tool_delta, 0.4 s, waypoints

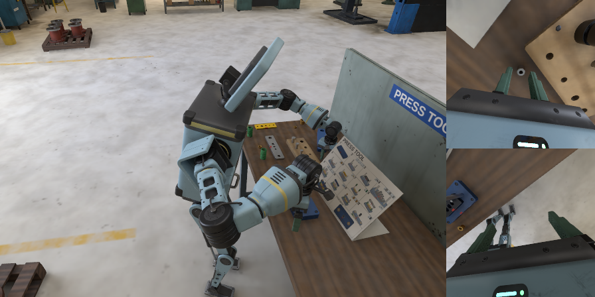R 250 772 652, 0 100 0, -23 1 -97, 110. L 598 1051 1303, 0 100 0, -74 0 67, 35. Base. Camera 1087, 0 60 80, 100 0 0

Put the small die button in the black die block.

R500500500 L500500510 B500500500
